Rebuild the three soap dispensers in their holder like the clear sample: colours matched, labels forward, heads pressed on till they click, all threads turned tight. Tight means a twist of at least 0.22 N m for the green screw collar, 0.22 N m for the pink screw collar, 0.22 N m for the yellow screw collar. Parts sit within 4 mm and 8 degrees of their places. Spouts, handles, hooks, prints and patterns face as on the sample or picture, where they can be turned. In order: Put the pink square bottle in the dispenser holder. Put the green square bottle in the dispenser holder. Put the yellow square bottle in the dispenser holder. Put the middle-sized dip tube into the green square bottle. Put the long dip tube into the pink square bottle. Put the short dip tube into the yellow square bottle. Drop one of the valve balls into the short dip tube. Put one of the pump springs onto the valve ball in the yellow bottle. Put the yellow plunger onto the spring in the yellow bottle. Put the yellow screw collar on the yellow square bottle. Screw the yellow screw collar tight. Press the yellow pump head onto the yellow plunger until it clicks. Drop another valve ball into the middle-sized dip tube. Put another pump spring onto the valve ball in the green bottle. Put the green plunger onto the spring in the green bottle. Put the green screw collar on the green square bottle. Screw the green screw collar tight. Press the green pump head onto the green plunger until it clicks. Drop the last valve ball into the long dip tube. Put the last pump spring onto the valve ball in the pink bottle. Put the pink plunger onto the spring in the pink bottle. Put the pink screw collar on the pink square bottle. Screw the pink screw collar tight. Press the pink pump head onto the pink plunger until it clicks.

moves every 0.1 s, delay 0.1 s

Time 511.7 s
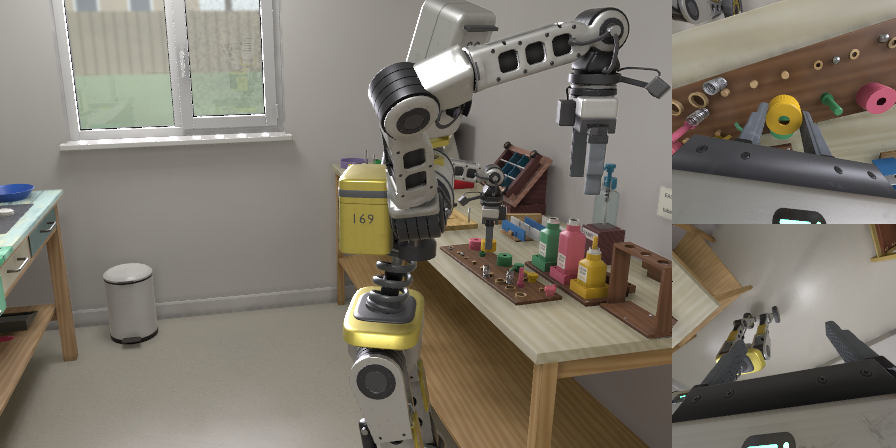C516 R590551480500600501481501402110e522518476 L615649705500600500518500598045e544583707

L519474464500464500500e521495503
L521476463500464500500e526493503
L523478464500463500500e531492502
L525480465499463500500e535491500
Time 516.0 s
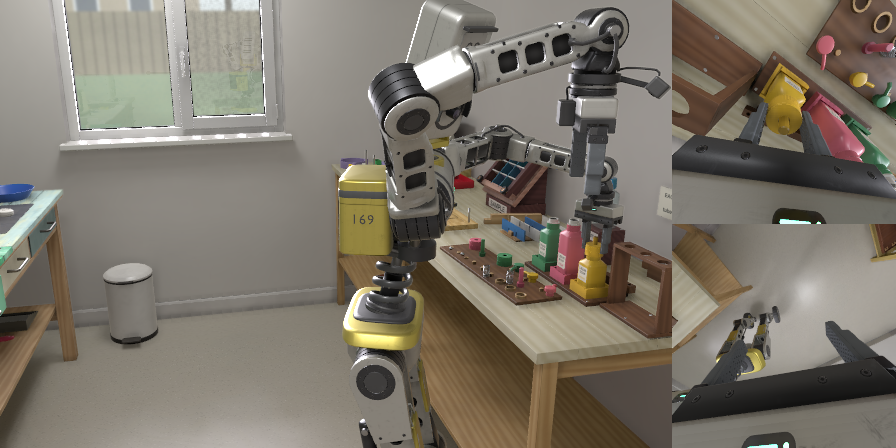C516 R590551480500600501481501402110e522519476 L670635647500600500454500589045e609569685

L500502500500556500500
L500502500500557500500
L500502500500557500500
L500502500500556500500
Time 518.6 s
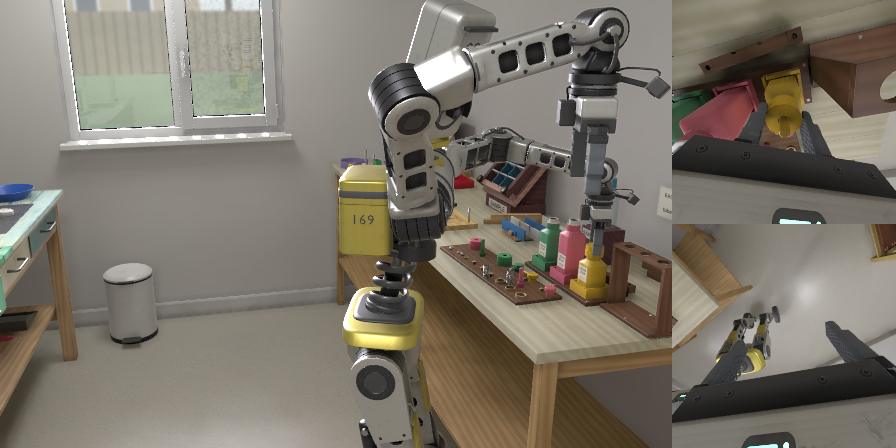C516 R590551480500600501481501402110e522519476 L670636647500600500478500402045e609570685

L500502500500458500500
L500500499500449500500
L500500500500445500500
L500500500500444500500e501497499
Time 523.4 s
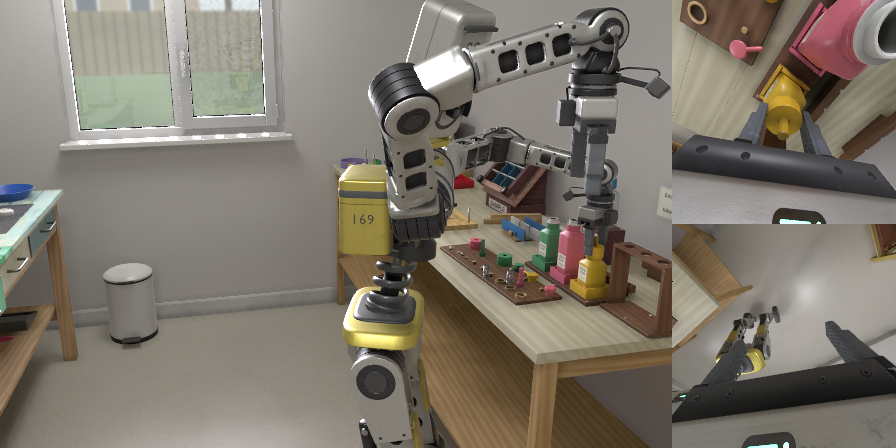C516 R590551480500600501481501402110e522519476 L670637647500600500588500548045e610570685

L501501500500556500500e499497500
L501501499500556500500
L500501499500556500500
L500501499500557500500
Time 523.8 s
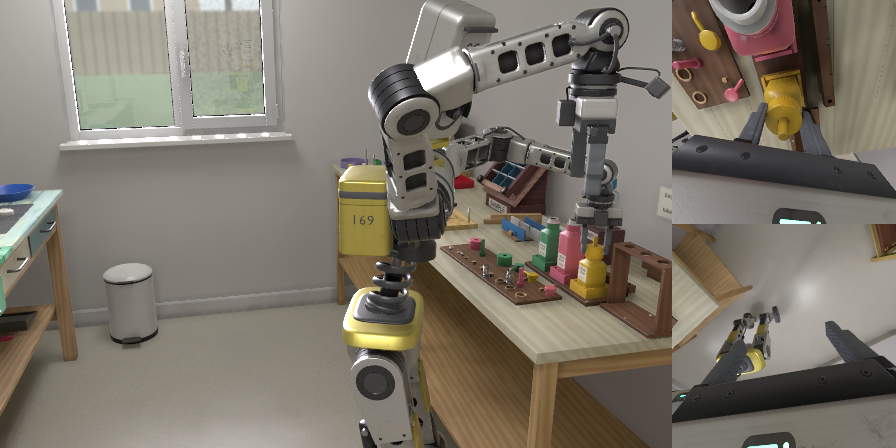C516 R590551480500600501481501402110e522519476 L670637647500600500594500467045e610570685

L500501500499557500500
L500501500499556500500
L500501500500556500500
L500501499500554500500e501498499
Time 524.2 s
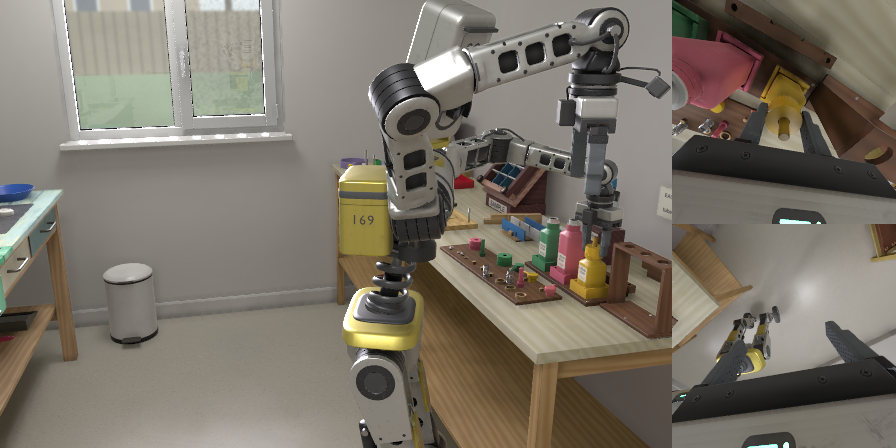C516 R590551480500600501481501402110e522519476 L670637647500600500538500408045e609571685

L500501500500547500500
L500501500500536500500
L500501500500520500500
L500500500500507500500
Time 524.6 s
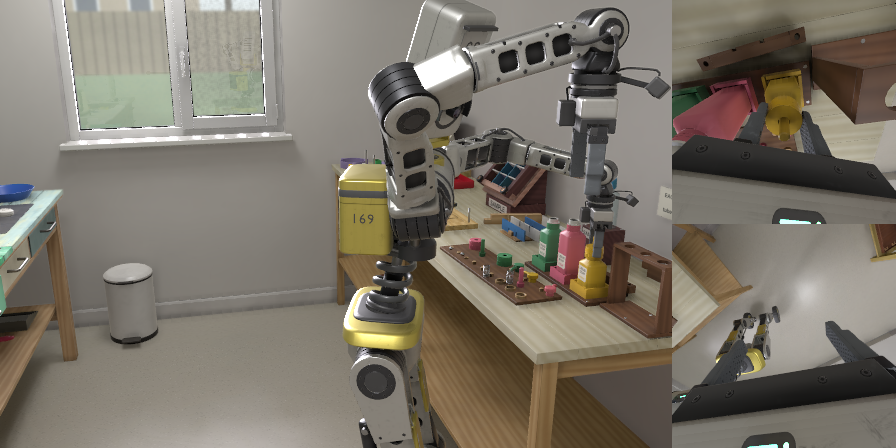C516 R590551480500600501481501402110e522518476 L670637647500600500477500403045e610571685

hold
hold
L500500500500486500510
L500500500500470500500
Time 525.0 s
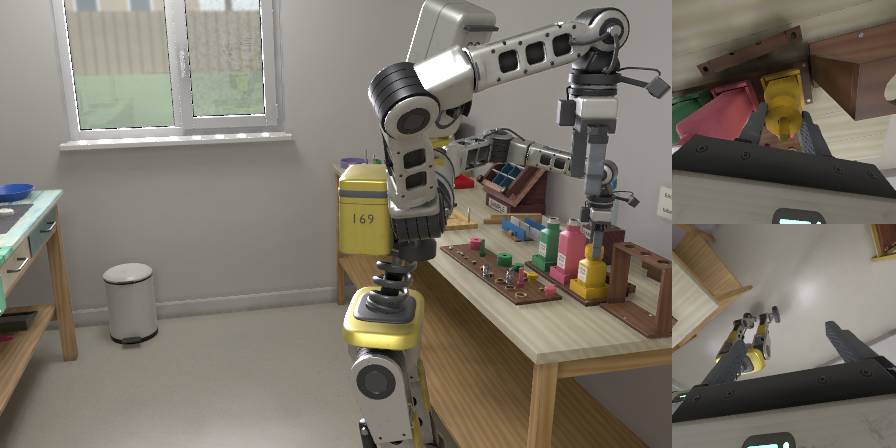C516 R590551480500600501481501402110e522519476 L670637647500600500477500403045e610571685

L500500500500457500500
L500500500500448500500
L500500500500444500500e499496500
L500500500500443500500
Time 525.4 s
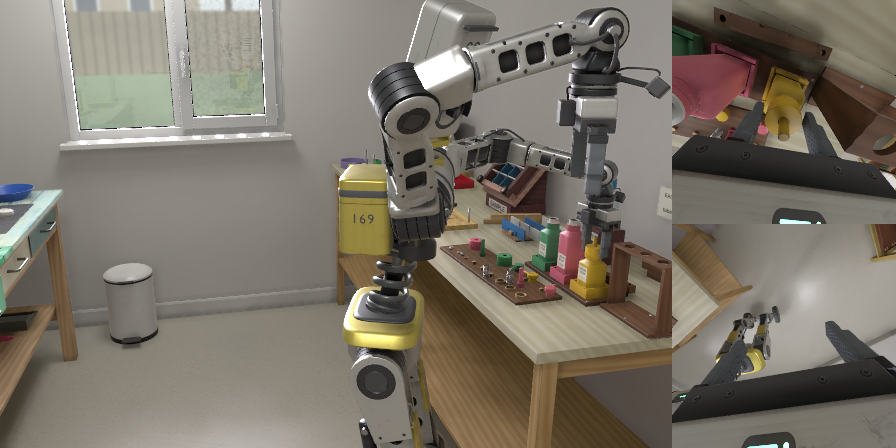C516 R590551480500600501481501402110e522519476 L670637647500600500543500410055e610571685

L500500500500444500500
L500500500500444499500
L500500500500443499500
L500500500500443500500
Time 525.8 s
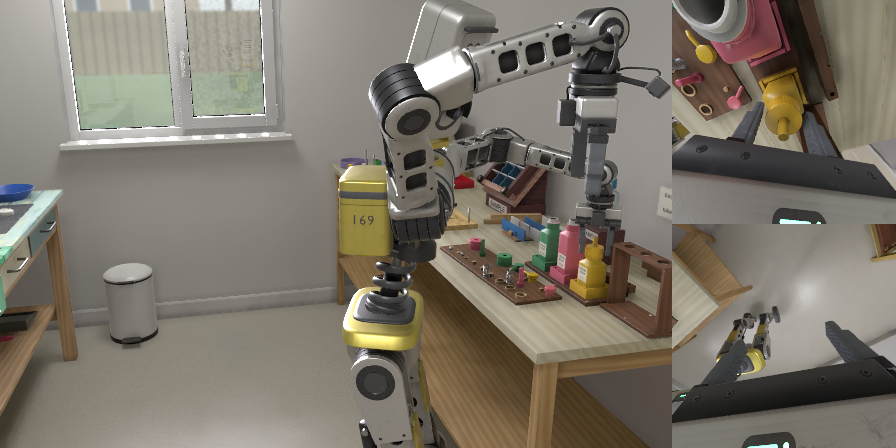C516 R590551481500600501481501402110e522519476 L670637647500600500596500472055e610570685

L500500500500443500500e501498499
L500500500500443500500
L500500500500443500500
L500500500500443500500e499496500
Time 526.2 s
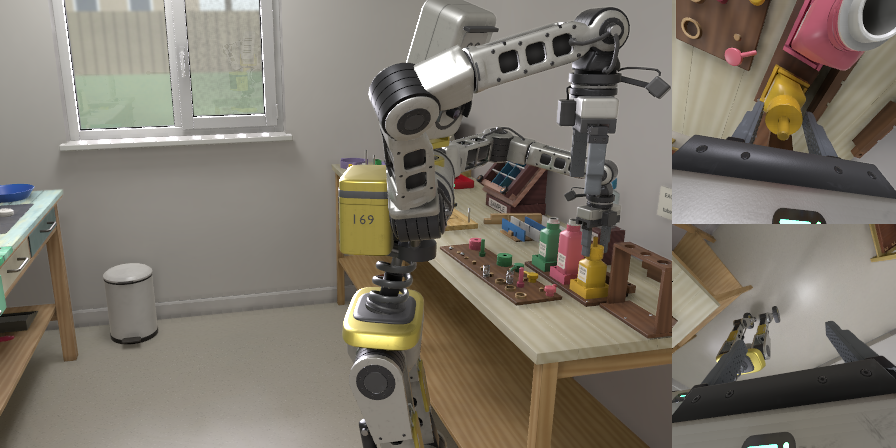C516 R590551480500600501481501402110e522519476 L670637647500600500584500554055e610570685

L500500500500443500500
L500500500500445500500
L500500500500453500500
L500500500500464500500
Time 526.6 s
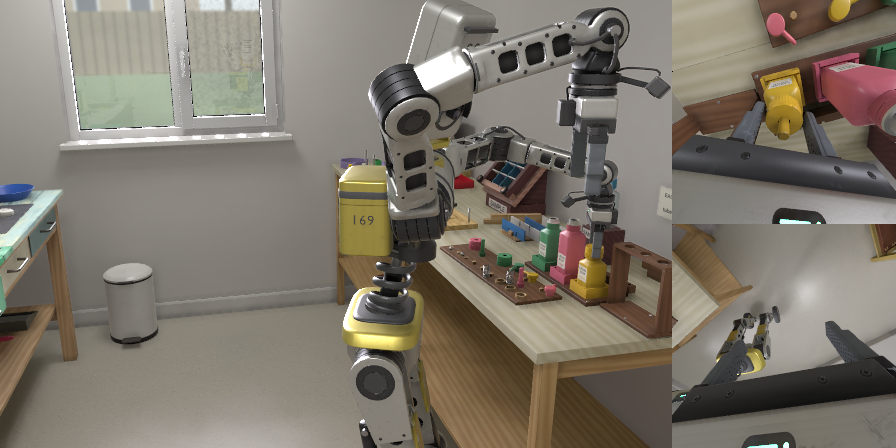C516 R590551480500600501481501402110e522519476 L670637647500600500518500598055e610569684

L500500500500479500500
hold
hold
hold
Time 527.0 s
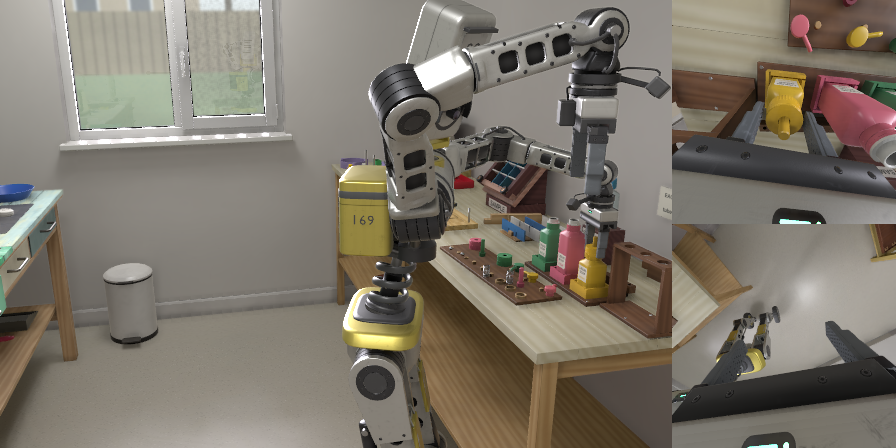C516 R590551480500600501481501402110e522519476 L670637647500600500492500600055e610569684

L500500500500514500487
L500500500500529500500
L500500500500542500500
L500500500500550500500e500499500
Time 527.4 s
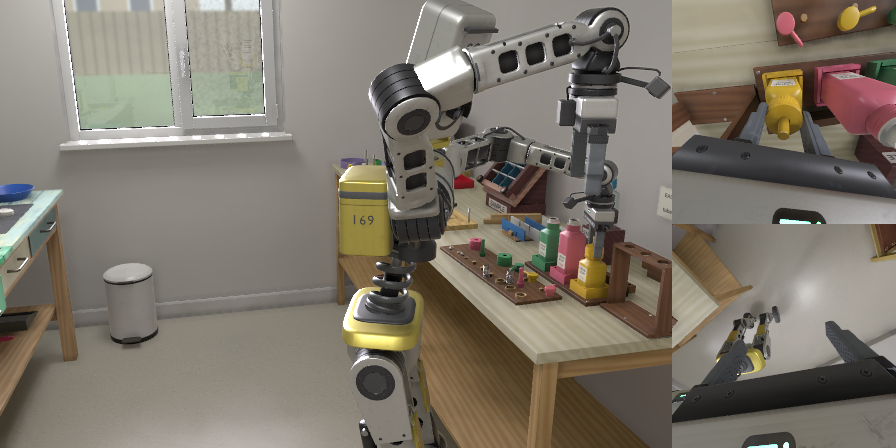C516 R590551480500600501481501402110e522519476 L670637647500600500521500598045e610570684

L500500500500554500496
L500500500500555500500
L500500500500555500500
L500500500500555500500
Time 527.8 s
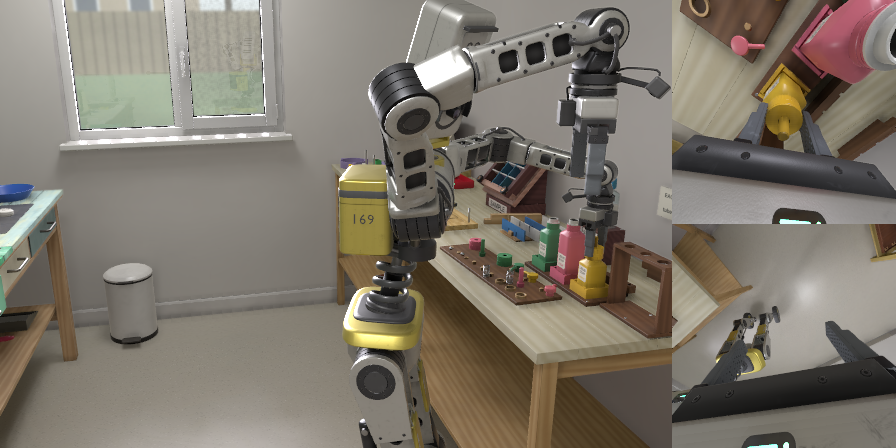C516 R590551480500600501481501402110e522519476 L670637647500600500585500553045e610570684

L500500500500555500500e498498501
L500500500500555500500
L500500500500555500500
L500500500500555500500
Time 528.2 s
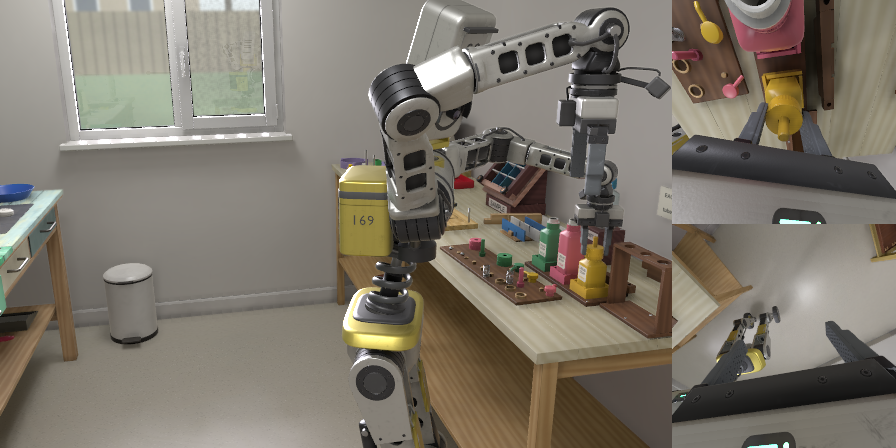C516 R590551480500600501481501402110e522519476 L670638647500600500597500475045e610570685

L500500500500555500500
L500500500500555500504e500500500
L500500500500548500500
L500500500500537500500
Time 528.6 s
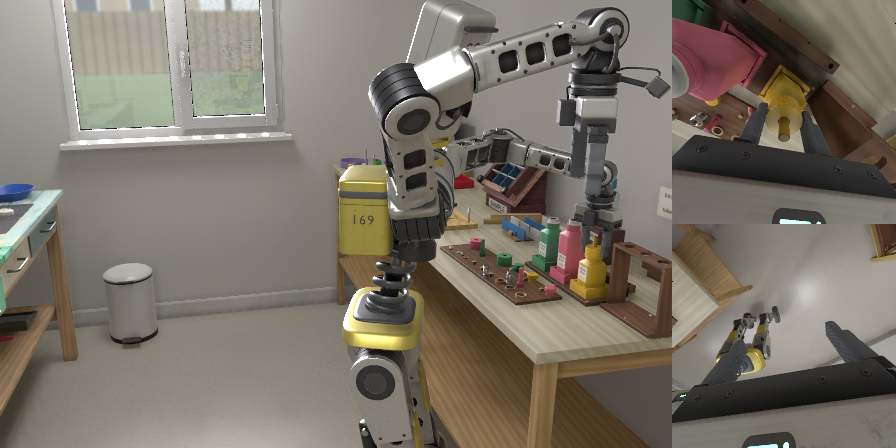C516 R590551481500600501481501402110e522519476 L670638647500600500550500414045e609571685

L500500500500522500500
hold
hold
hold
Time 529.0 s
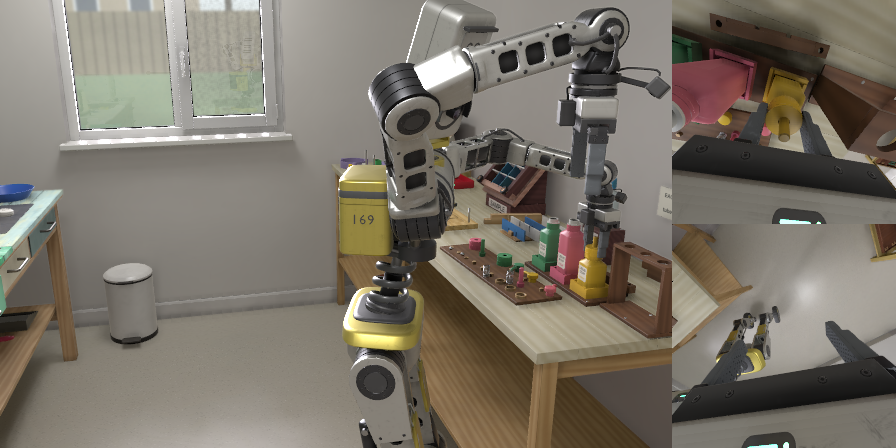C516 R590551480500600501481501402110e522519476 L670638647500600500527500404045e609571685

hold
L500500500500502500506
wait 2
L500500500500501500511
hold
L500499500
L500491500
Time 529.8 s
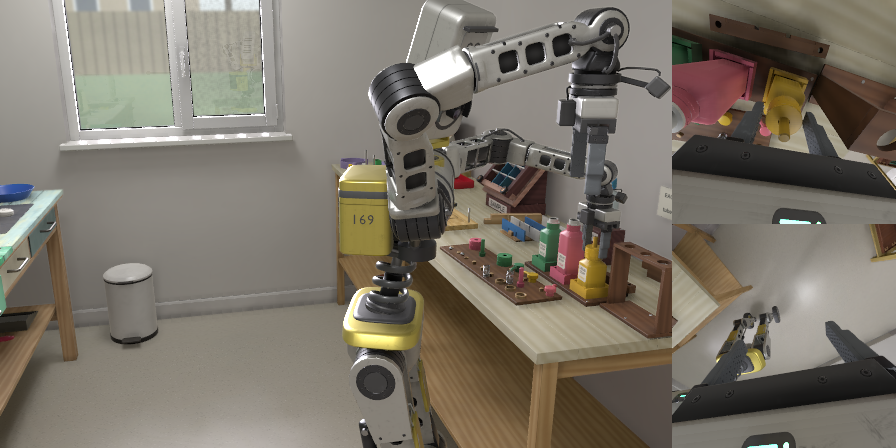C516 R590551480500600501481501402110e522519476 L670638647500600500526500404056e609571685

L500480500
L499472500
L498469501500497500500
L491474507500487500500
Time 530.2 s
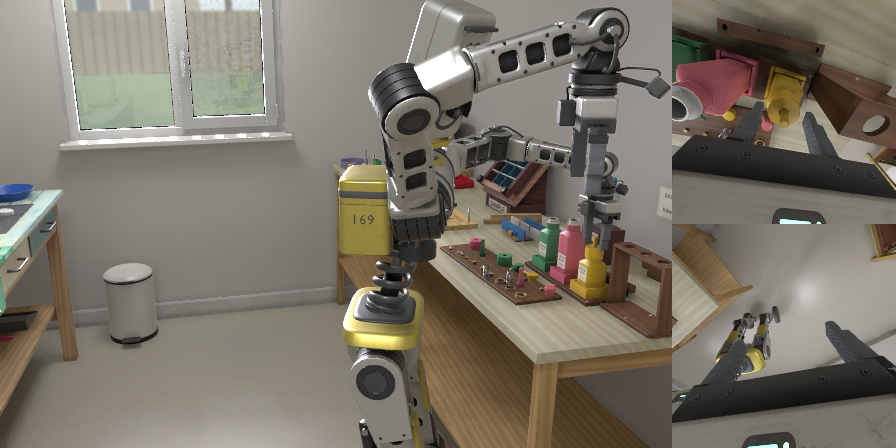C516 R590551480500600501481501402110e522519476 L670630647500600500526500403056e609569685

L482483513500476500500e483493515
L476492518500469500500e478496519
L472497520500465501500
L471501521500464501500
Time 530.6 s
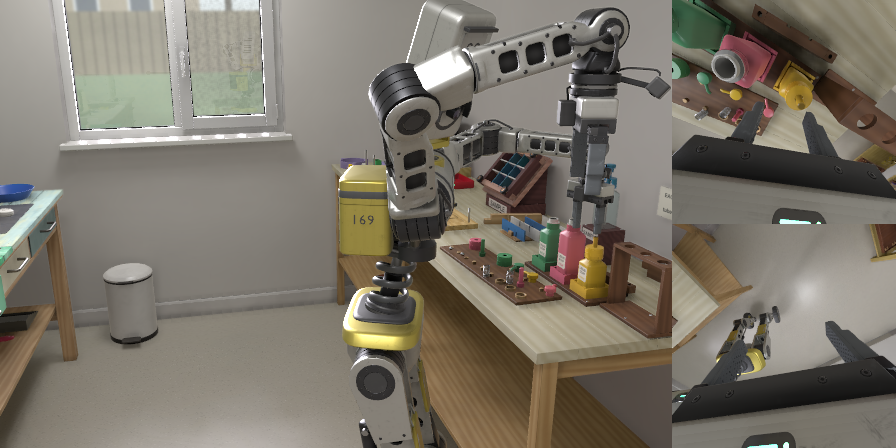C516 R590551480500600501481501402110e522519476 L663622652501600500554500416056e602566691

L471504521500464500500
L471507521500463500500
L471509521500463500500
L472513520500464500500
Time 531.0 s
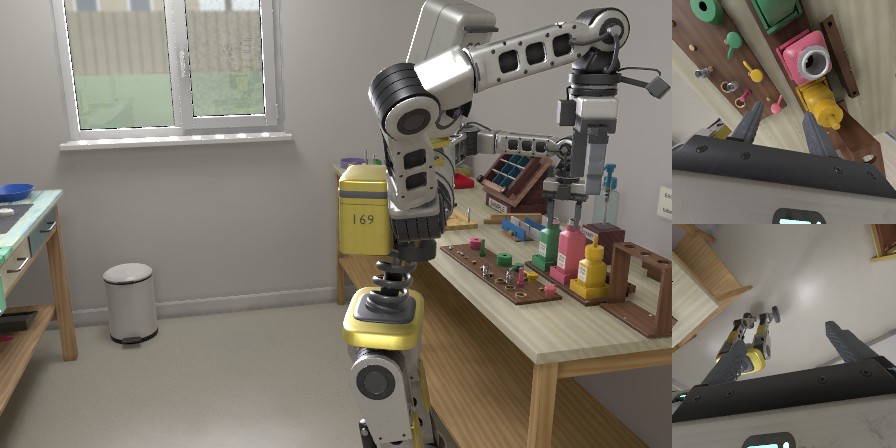C516 R590551480500600501481501402110e522519476 L650624661500600500590500457056e590569700

L475517518500465500500
L481524513500468501500
L488530509500473500500
L494534504500484500500
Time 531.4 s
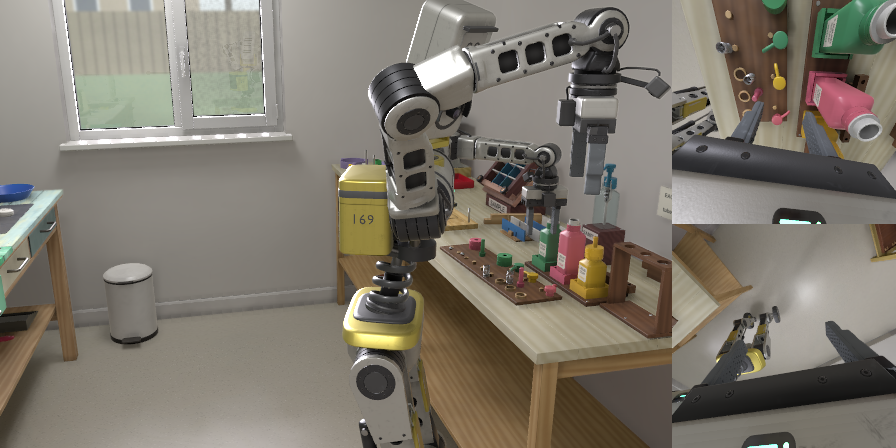C516 R590551481500600501481501402110e522519476 L640631668500600500600500507056e578573705

L498535501
L501531500
L500524500
L500513500
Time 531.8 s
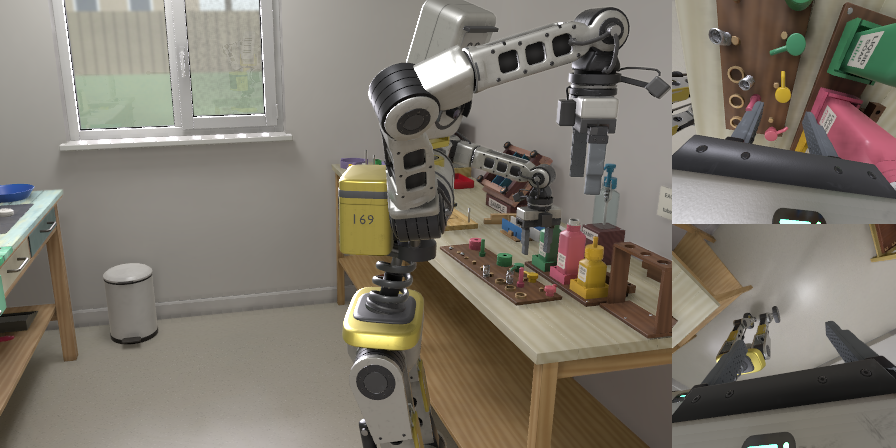C516 R590551480500600501481501402110e522519476 L638645669500600500598500521056e578575705

L500504500
hold
L500500500
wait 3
L499509500500500500490
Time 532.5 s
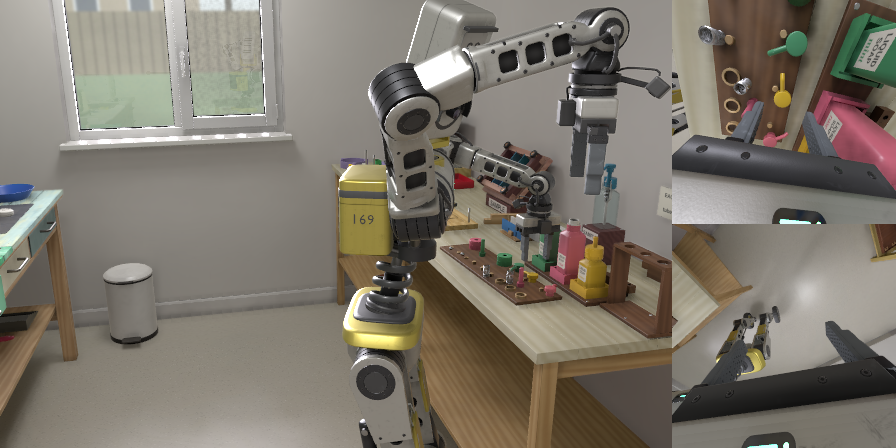C516 R590551480500600501481501402110e522519476 L638649669500600500598500521056e578575705

L498519500
L499526500
L500528500
L499522500
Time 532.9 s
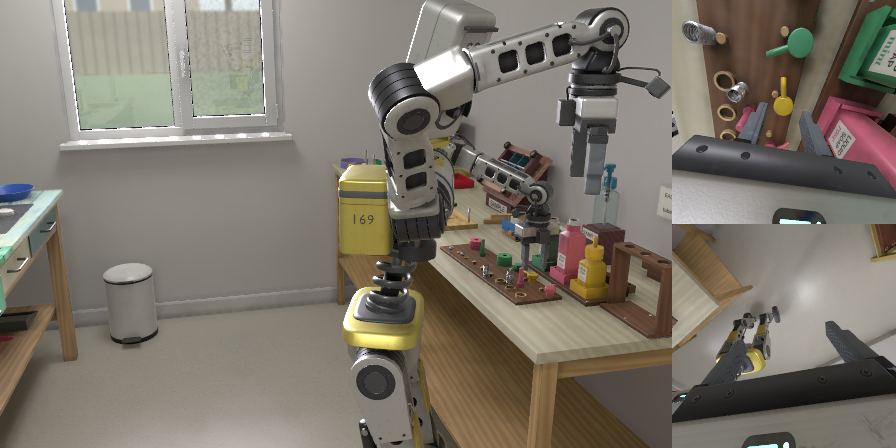C516 R590551480500600501481501402110e522519476 L638658669500600500598500521046e580576704

L499514500
L500506500
hold
hold
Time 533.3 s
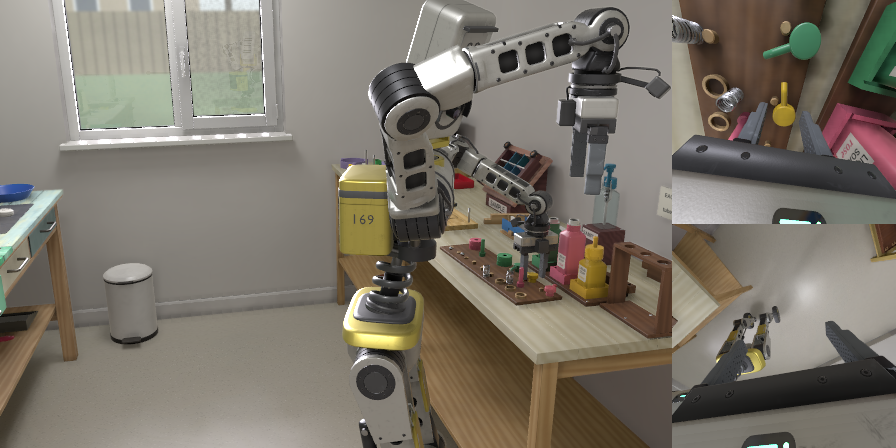C516 R590551480500600501481501402110e522519476 L638663669500600500598500521046e582577703

hold
L500500500499500500478
hold
hold
hold
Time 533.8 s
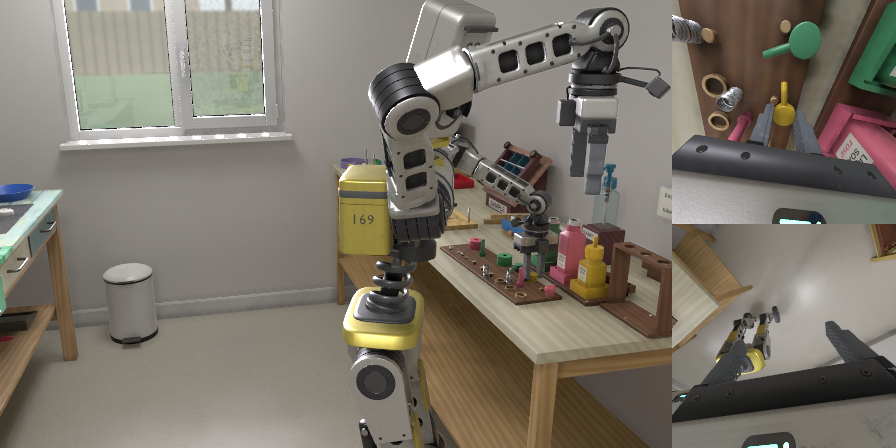C516 R590551480500600501481501402110e522519476 L638663669500600499598500521028e582577703

hold
L500500500501500500493
L500500500501500500504
L500500500500500500500
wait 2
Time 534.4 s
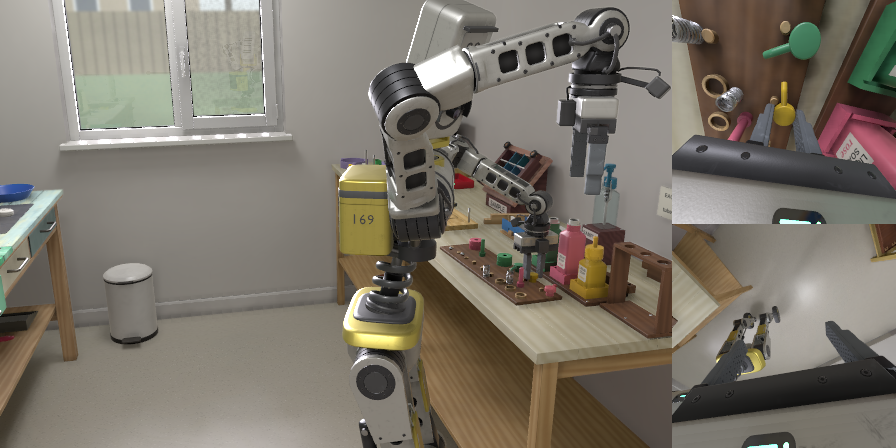C516 R590551480500600501481501402110e522519476 L638663669500600500598500521028e582577703

hold
L500490500500498500500
L500478499500494500500
L502464494500484500500
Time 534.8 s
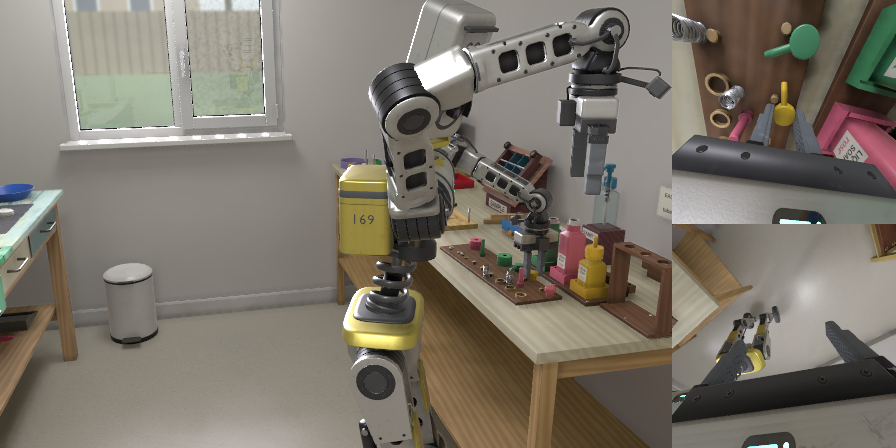C516 R590551481500600501481501402110e522519476 L638660669500600500597500523028e581577704

L505454488500474500500
L508452481500468501500
Re501500500 L512455476500467501500e517489494
L518459472500468500500
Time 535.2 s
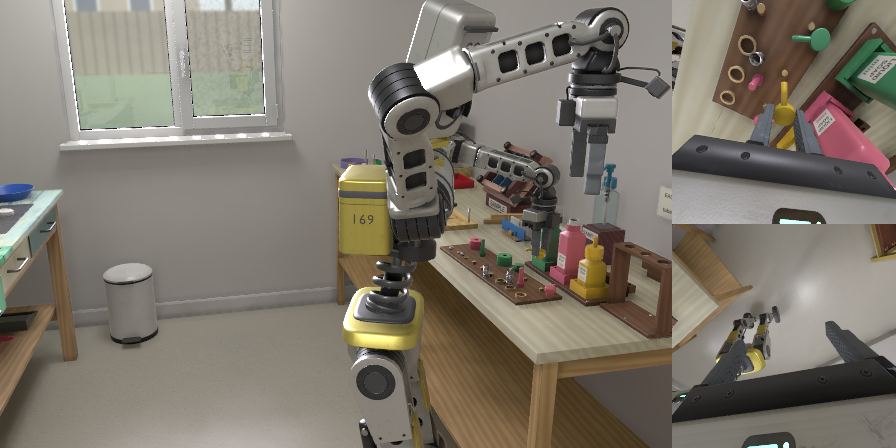C516 R590551481500600501481501402110e522519476 L640641663500600500581500559028e580575704

L523462471500468500500
L529467472500467500500
L536470476500467500500
L542476482500468500500
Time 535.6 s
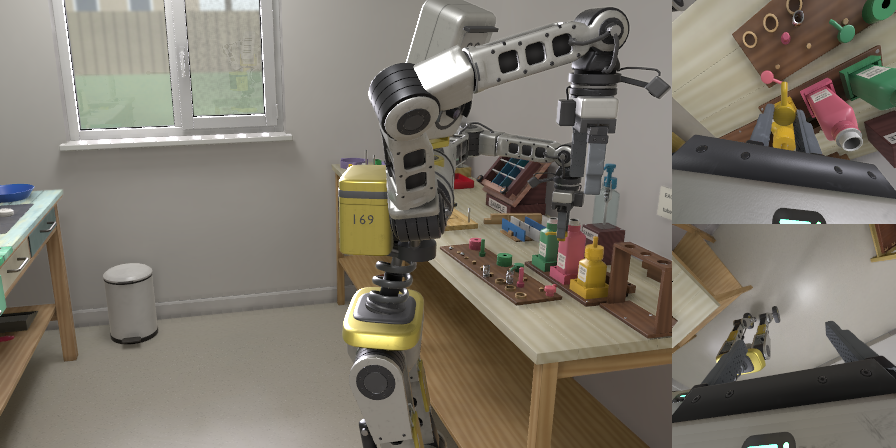C516 R590551480500600501481501402110e522519476 L651625651500600500544500590028e593569698

L545483488500470500500e533487472
L537493494500477499500e523490478
L525501498500485499500
L512504500500492499500
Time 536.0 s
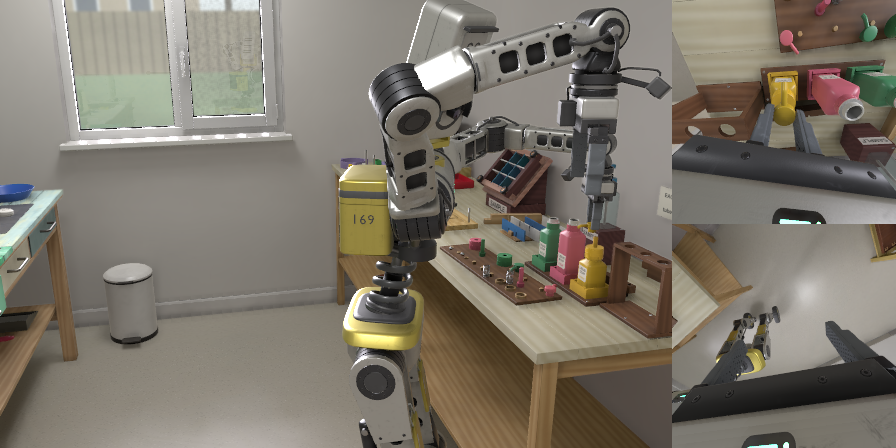C516 R590551480500600501481501402110e522519476 L668619647500600500507500600028e607563687

hold
hold
hold
L500500501
hold
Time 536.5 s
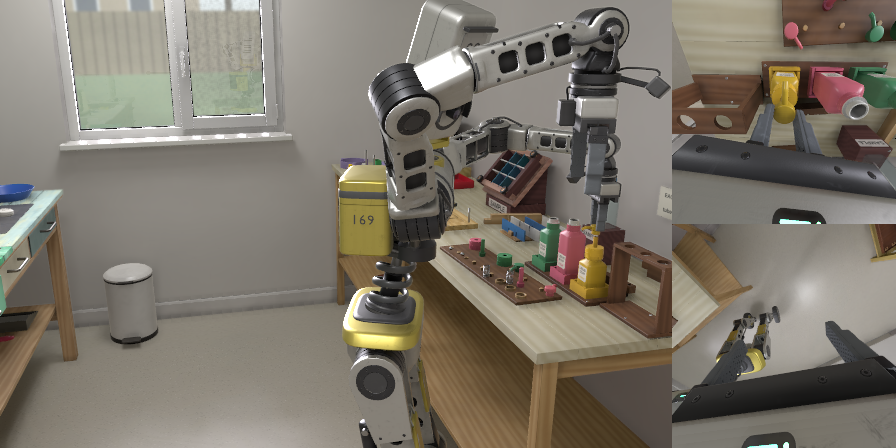C516 R590551480500600501481501402110e522519476 L670620647500600500502500600028e608564685

hold
hold
L501504500499500496500
L501508500499499492500
L500510500499499494500
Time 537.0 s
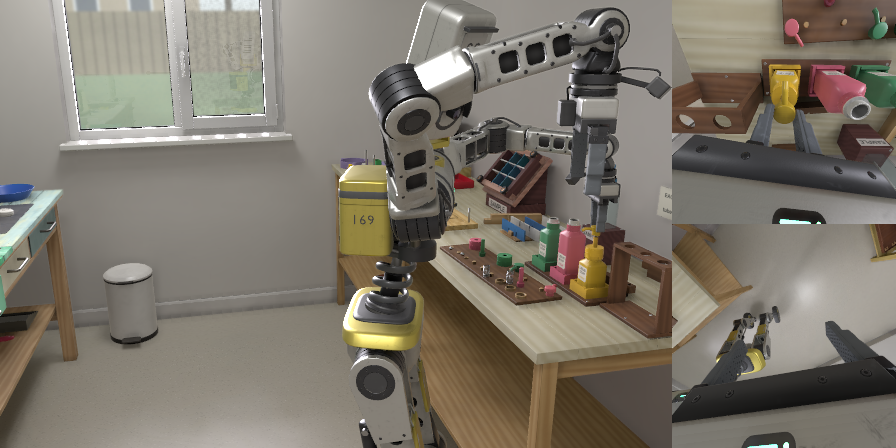C516 R590551480500600501481501402110e522519476 L670621647504600499502501600028e608564686

L500511500
L500513500500500500500
L500517502
L500518502
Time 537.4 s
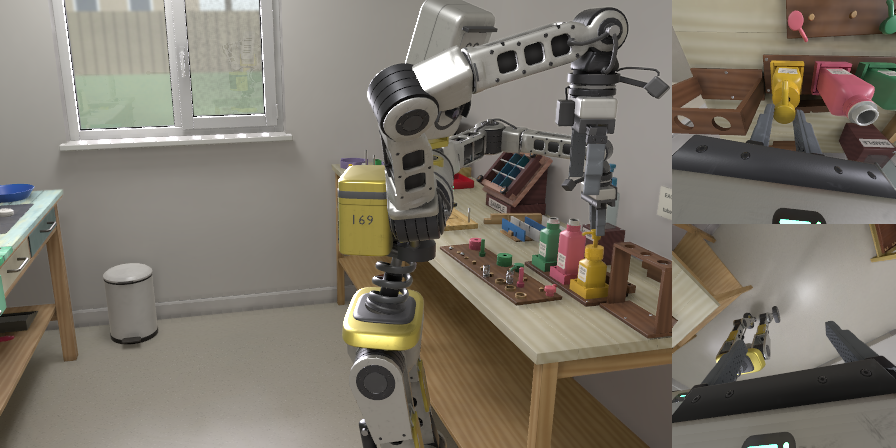C516 R590551480500600501481501402110e522519476 L670623646509600498502501600028e606565688

L500521502
L499518502
hold
hold
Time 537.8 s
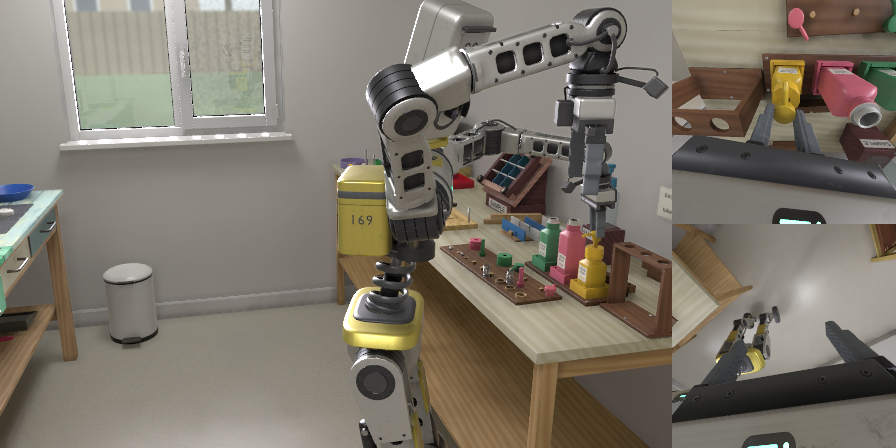C516 R589551480501600501481501402110e522519476 L670624646510599499501501600028e606566688

L499509502
L499502502
L499501502
L499501501
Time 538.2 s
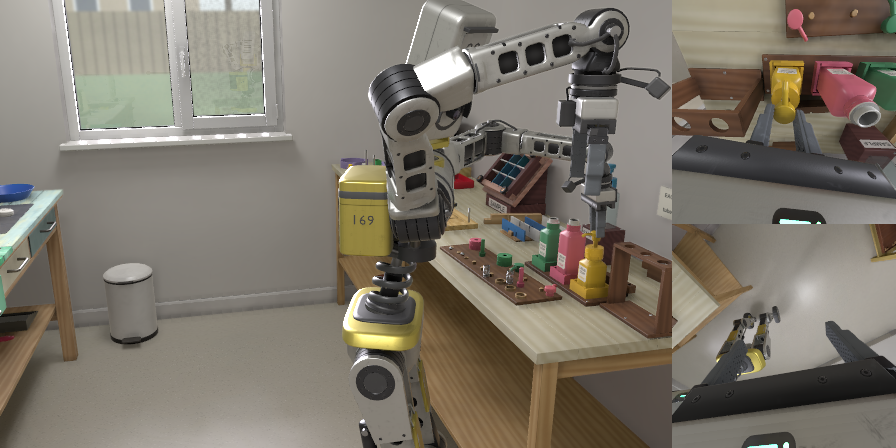C516 R590551480500600501481501402110e522519476 L670624647509600499502501600028e606566688

hold
hold
L500501500500500500511
hold
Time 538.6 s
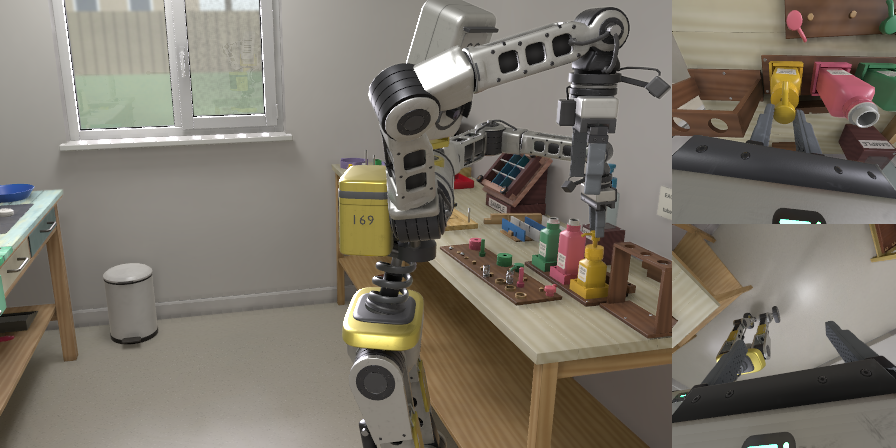C516 R590551480500600501481501402110e522519476 L670624647508600499501501600031e606566688

hold
hold
L500498500
L500491500
L498484502500502500500
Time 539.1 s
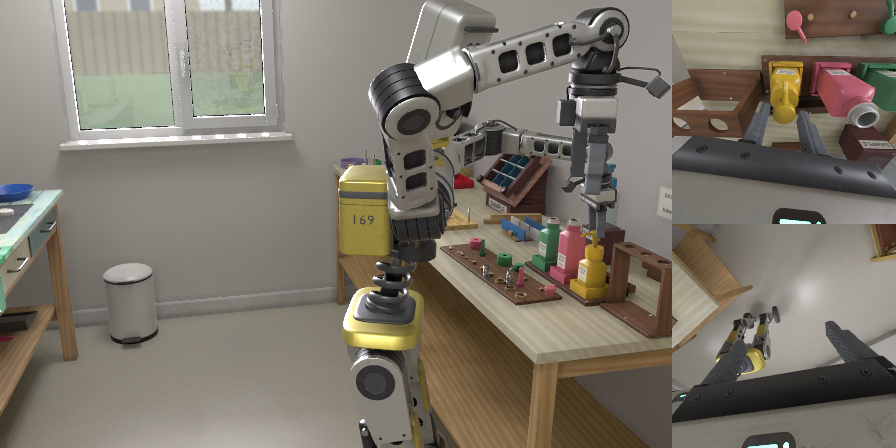C516 R590551480500600501481501402110e522519476 L670624647509600499501501600039e606566688

L487486509500507501500
L475492518500512501500
L466500527500516500500
L461506532501519501500
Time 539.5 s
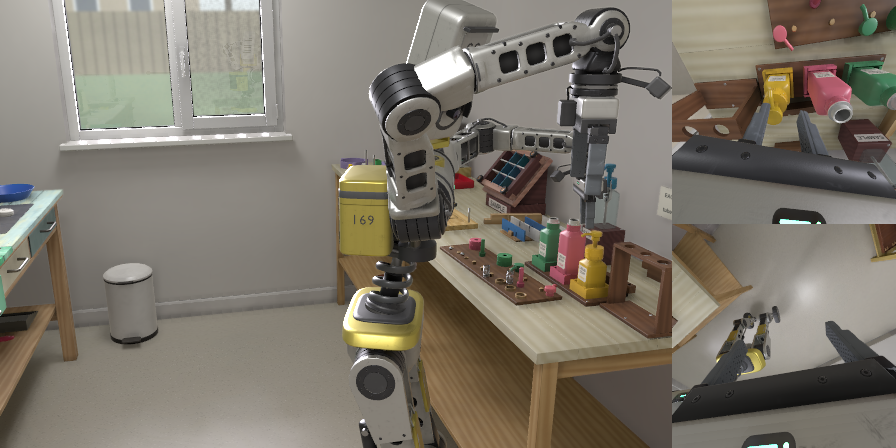C516 R590551480500600501481501402110e522519476 L663619652508600498514501599039e601566692

L460510534501521501500
L461512535500521501500
L461514536500520501500
L462515536501520502500
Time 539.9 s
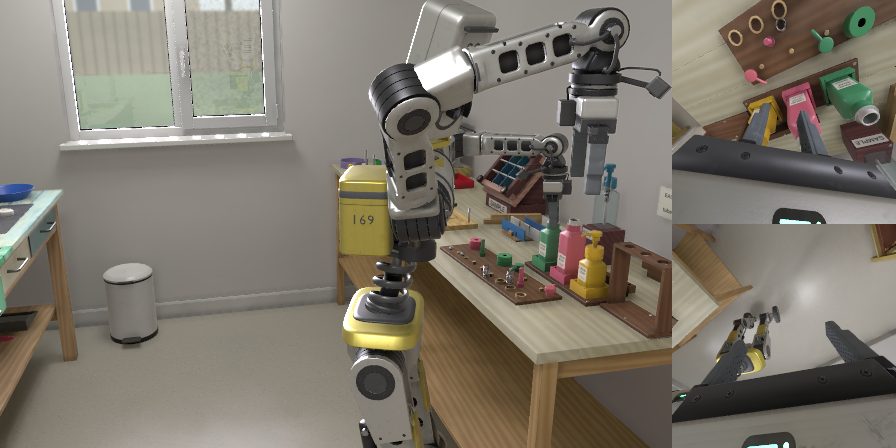C516 R590551480500600501481501402110e522519476 L646623667506600496543501590039e582571703

L464515537501521502500
L465516538501521501500e454514506
L465517538501521501500e455516503
L467517538501521501500e459514500
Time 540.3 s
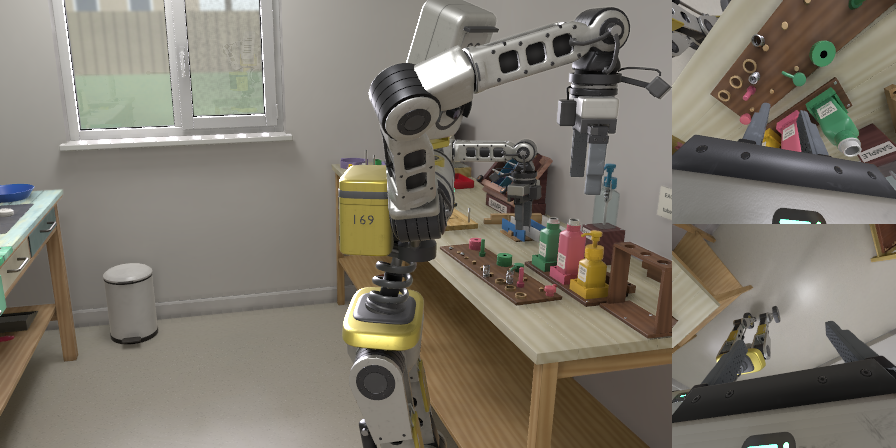C516 R590551480500600501481501402110e522519476 L630630683504600496569500573039e562578708

L468517540501520501500e463512497
L469517541501520501500e464508496
L470518541501521500500e468504495
L470518542502521500500e472504494
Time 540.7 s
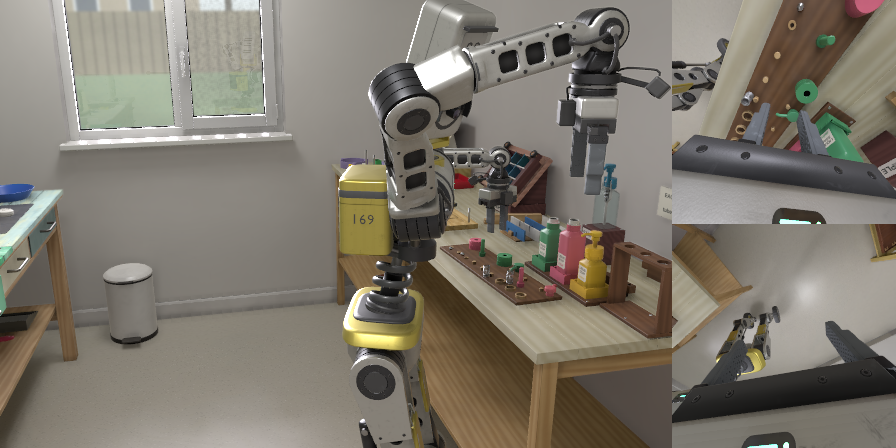C516 R590551480500600501481501402110e522519476 L616638701502600496587500549039e545583707

L472518542502521500500e477503494
L473519542501521501500e482501495
L474520543501521501500e487501496
L475520543502521500500e491502497
